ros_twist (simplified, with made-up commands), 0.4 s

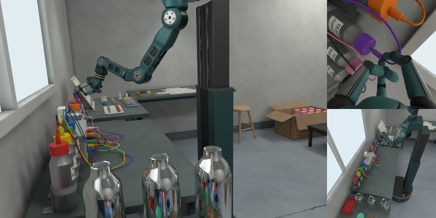R 591 -321 252, 89 -1 -46, 46 -1 89, 20, tips 0 30 107, 11 6 152, -11 6 152. Base. Camera 497 1277 447, -25 -95 -20, -96 26 -5

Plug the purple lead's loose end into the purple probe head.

twist: {linear: {x: 0.000, y: 0.000, z: 0.000}, angular: {x: 0.00, y: 0.00, z: 0.00}}
gripper: {position: 0.013}
thumb: {thumb_x: 0.000, thumb_y: 0.000, thumb_z: 0.000}
index: {index_x: -0.028, index_y: -0.016, index_z: -0.015}
middle: {middle_x: 0.028, middle_y: -0.017, middle_z: -0.012}
cmd_vel: {linear: {x: 0.000, y: 0.000}, angular: {z: 0.000}}
